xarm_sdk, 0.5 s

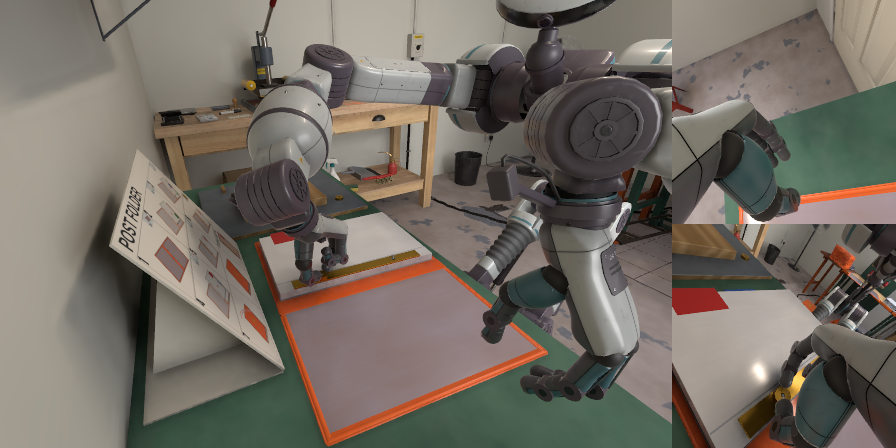R 749 -27 25, 1 0 -100, -96 -29 -1, 7, tips 25 37 134, 32 74 136, 9 55 82. L 705 334 109, 10 -43 -90, 7 -90 44, 41, tips 22 -28 153, 30 -88 154, 6 -89 154. Base. Camera 1020 470 434, -46 -76 -46, -84 54 -5
right.set_servo_cartesian([748.7, -27.2, 25.0, -179.6, -0.3, -73.4])
right.set_gripper_position(47)
right.move_thumb(24.7, 37.4, 133.6)
right.move_index(31.8, 73.9, 136.3)
right.move_middle(8.9, 54.9, 81.8)
left.set_servo_cartesian([704.8, 334.4, 109.0, 154.1, -3.5, 6.4])
left.set_gripper_position(290)
left.move_thumb(21.6, -27.6, 153.1)
left.move_index(29.8, -88.4, 154.5)
left.move_middle(6.3, -88.7, 154.5)
base.move(0.0, 0.0, 0.0)

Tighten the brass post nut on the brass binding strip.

right.set_servo_cartesian([752.5, -28.3, 22.5, -179.7, 0.3, -102.6])
right.set_gripper_position(0)
right.move_thumb(27.8, 57.5, 123.5)
right.move_index(30.8, 53.8, 124.3)
right.move_middle(8.9, 56.0, 79.5)
left.set_servo_cartesian([705.2, 334.3, 108.7, 154.1, -3.4, 6.4])
left.move_thumb(21.5, -27.8, 153.1)
left.move_index(29.8, -88.4, 154.4)
left.move_middle(6.3, -88.5, 154.4)
base.move(0.0, -0.1, 0.0)
